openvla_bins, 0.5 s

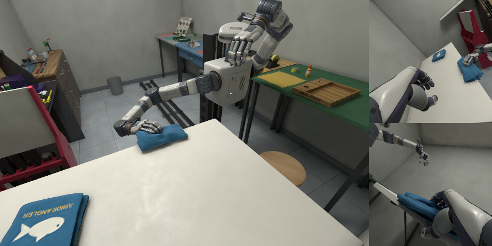R -131 56 881, 84 53 -7, 35 -65 -68, 70, tips 15 4 125, 21 89 126, 4 90 125, -12 89 122, -27 90 109. L 202 -236 690, -14 89 43, 75 -19 64, 22, tips 15 -28 124, 21 -66 125, 4 -65 125, -13 -67 121, -28 -68 109. Base. Camera 1362, -5 -81 -58

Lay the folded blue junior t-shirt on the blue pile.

131 125 123 128 128 128 155 128 131 128 128 122 128 128 122 128 128 123 128 128 122 128 128 128 128 128 128 128 61 128 128 128 128 128 128 128 128 128 128 128 128 128 128 128 128 128 128
